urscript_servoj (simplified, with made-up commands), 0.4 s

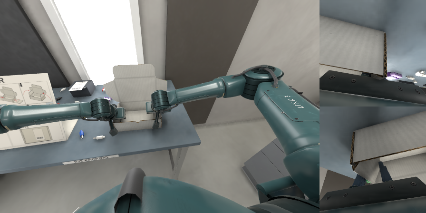R joints 92 28 -106 108 -131 75 -85, 525 -85 47, 59 -4 -80, 9 100 1, 35. L joints 90 36 -108 106 -130 62 -100, 540 124 21, 56 -5 -83, 8 100 0, 9. Torso joints 332. Base. Camera 109 -17 448, 74 -15 -66, -19 -98 0
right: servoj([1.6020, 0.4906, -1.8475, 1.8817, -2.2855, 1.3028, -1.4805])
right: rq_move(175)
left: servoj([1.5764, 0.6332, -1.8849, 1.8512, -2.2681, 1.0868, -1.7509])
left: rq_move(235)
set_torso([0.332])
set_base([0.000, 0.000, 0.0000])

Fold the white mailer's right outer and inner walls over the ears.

right: servoj([1.5846, 0.5052, -1.8647, 1.8750, -2.3087, 1.2855, -1.4847])
right: rq_move(254)
left: servoj([1.5374, 0.6343, -1.9066, 1.8533, -2.3800, 1.0690, -1.6836])
left: rq_move(255)
set_torso([0.331])
